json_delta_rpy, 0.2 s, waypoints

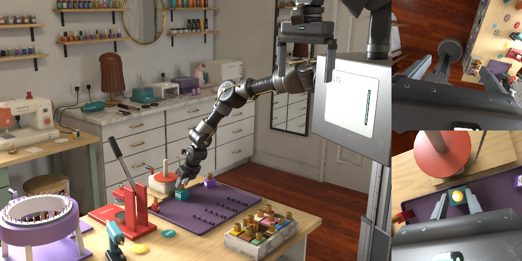R 411 -752 80, 19 -46 -87, -92 -38 0, 40. L 400 149 724, 0 0 -100, 45 -89 0, 110. Base. Camera 981 988 881, -33 -90 -28, -94 35 -1

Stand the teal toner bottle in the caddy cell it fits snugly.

{"right": {"position": {"x": 0.1, "y": -0.2, "z": -12.3}, "rotation": {"roll": 0.0, "pitch": -0.1, "yaw": -0.1}}, "left": {"position": {"x": 0.2, "y": 0.1, "z": -0.1}}, "base": {"forward": 0.1, "left": -0.1, "turn_left": 0.0}}
